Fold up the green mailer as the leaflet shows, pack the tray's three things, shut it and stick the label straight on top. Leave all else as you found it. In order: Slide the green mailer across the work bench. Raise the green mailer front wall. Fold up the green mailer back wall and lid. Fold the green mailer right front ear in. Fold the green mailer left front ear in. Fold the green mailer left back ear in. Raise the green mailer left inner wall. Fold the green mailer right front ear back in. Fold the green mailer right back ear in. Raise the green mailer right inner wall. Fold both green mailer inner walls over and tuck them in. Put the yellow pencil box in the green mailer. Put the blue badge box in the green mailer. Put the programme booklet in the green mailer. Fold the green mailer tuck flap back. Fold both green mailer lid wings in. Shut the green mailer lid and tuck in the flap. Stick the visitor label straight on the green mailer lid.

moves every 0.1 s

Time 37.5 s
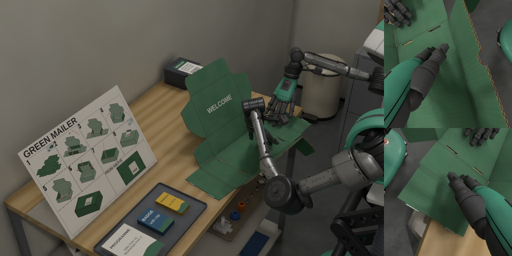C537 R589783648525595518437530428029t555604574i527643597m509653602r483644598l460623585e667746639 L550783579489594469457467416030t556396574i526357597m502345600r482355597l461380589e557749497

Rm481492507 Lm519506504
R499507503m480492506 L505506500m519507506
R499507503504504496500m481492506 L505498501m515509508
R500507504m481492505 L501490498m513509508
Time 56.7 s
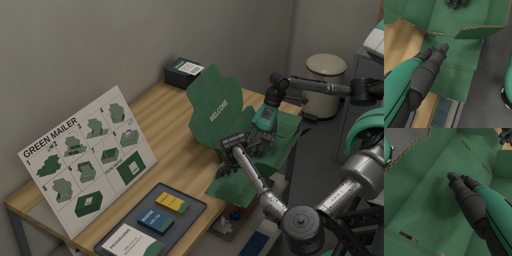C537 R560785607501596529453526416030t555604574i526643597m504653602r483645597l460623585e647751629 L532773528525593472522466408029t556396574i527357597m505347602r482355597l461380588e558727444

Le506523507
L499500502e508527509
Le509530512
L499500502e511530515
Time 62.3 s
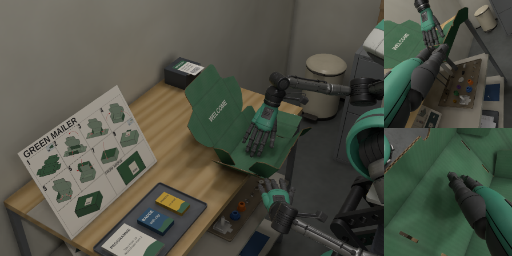C537 R560785607502596529452526416030t555604574i526643597m504653602r483645597l460623585e647751629 L557780508501594533498533406027t556396574i527357596m504352609r482355597l461379588e624745429

Rm504474521
L499500502
Lm500501500
Lm500497496
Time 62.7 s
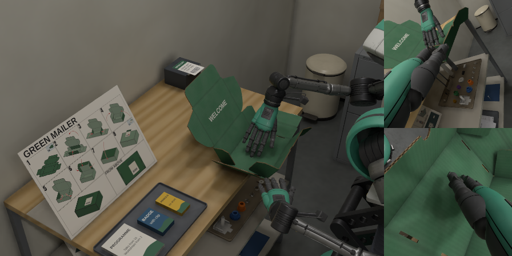C537 R560785607502596529452526416030t555604574i526643597m504654602r483645597l460623585e647751629 L557779508501594533498533406028t556396574i527357596m504350607r482355597l461379588e624745429

hold
hold
R502506502 L496480509493506500500
R500497499 L492462520486512500500
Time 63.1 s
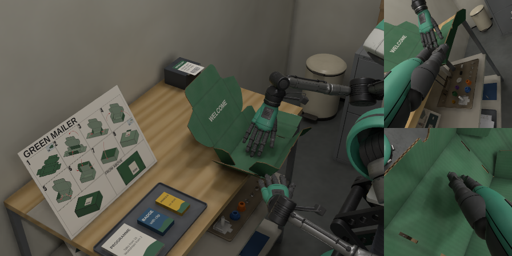C537 R560784606502595530453527416028t555604574i526643597m504650606r483645597l460623585e647751629 L556774510502596527493527404028t556396574i527357596m504350606r482355597l461379588e620744427

R500486499 L488463532484514500500
R501478502m504481514 L487474538485512500500e405461498
R503478504504501496500m502488507 L490483532489508501500
R504483504502501497500m498513491 L494491519494505501500
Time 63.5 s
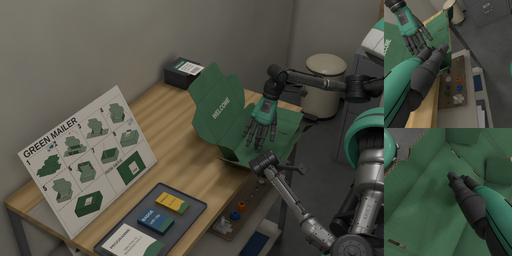C537 R560776607507594534453533418017t555604574i526643597m509628622r483645597l460623585e643748630 L552764524505600507477508403028t556396574i527357596m504350606r482355597l461379588e583730425

R505489504500501497500m496519485 L497496513497503501500
R505490505500501497500m496519485 L497498512498502501500
R504491506500502498500m498512488 L498497513498502501500
R504492506499502498500m499507493 L497497513498503500500e477473509
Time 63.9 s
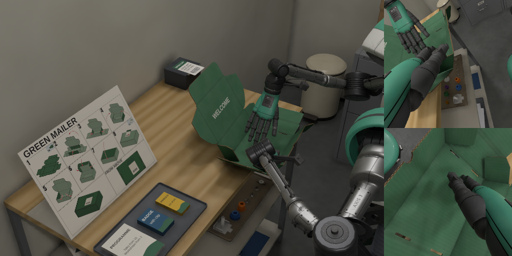C537 R563772609511594533453534419029t555604574i526643597m505651604r483645597l460623585e642746631 L551762529504600503473504404028t556396574i527357596m504350606r482355597l461379588e572718428

R504492505499502498500 L495498510497502500500e482489511
R505492505499502498500 L494498510497501501500
R507489508498502497500e503493507 L495497517496502501500
R514483516496504495500e507484516 L494497530493504502500
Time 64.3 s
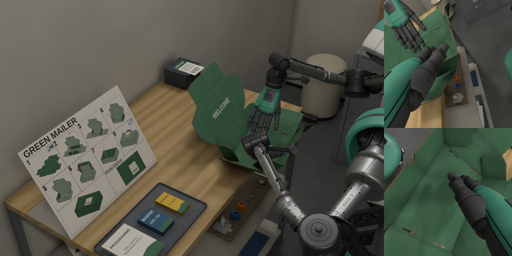C537 R565767612515594530452534419030t555604574i526643597m504653602r483645597l460623585e642744632 L548761535504600497470498405028t556396574i527357596m504350606r482355597l461379588e565723435

R520478524495507493500e512476523 L492497541490505503500
R526477527495509492500e519471527 L491497549489505504500
R532477526495510491500e526468528 L491498553488506504500
R540481520495510493500e535476523 L493503551489506504500
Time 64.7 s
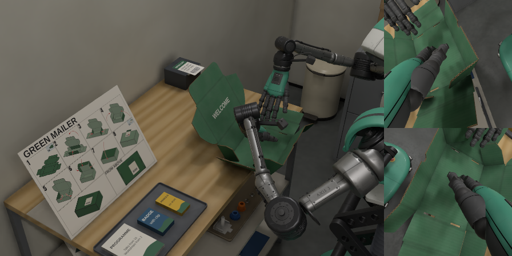C537 R578758622529593521446534423030t555604574i526643597m504653602r483645597l460623585e650733643 L544761555499598479463480409028t556396574i527357596m504350606r482355597l461379588e553738464

R547487514496509495500e544487516 L497510546490505504500
R552493508497508497500 L501519540493505504500
R554497504498508498500 L504527535495504504500
R554501501499508498500 L506532529496503503500
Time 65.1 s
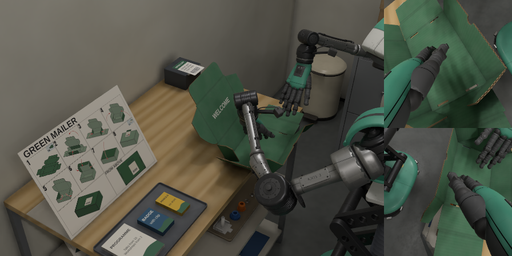C537 R600755626534593514438533429030t555604574i526643597m504653602r483645597l460623585e671728649 L545770571493594468458468415028t556396574i527357596m504350606r482355597l461379588e549739487

R554505498499506498500 L506532524497503502500
R552510493499504499500 L504529515
R550515489500503499500 L501524506
R544521487 L499520498
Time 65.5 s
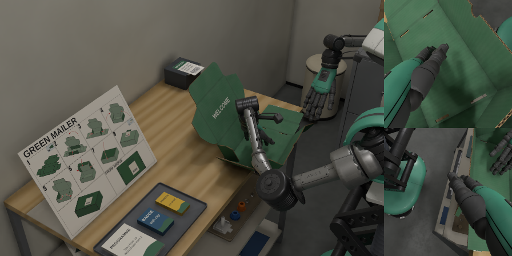C537 R619759623536593511434534433030t555604574i526643597m504653602r483645597l460623585e697713648 L546781576491594466457466417028t556396574i527357596m504350606r482355597l461379588e552742494

R536526487 L497517494
R524534491 L498516494m499498497
R511540497499500500500 L499514497m499500499
R497535504 L499512499495501501500m499501500
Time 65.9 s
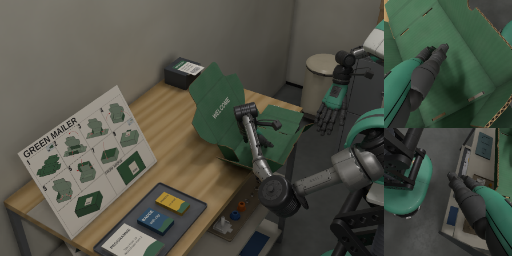C537 R630772619537592511434534433030t555604574i526643597m504653602r483645597l460623585e706699645 L545783575492595471457471415030t556396574i527357596m506345600r482355597l461379588e553744490

R486524511 L500510499m498502501
R476510518 Lm497504504
R470499523 Lm497505503
R469492523 Lm497505503
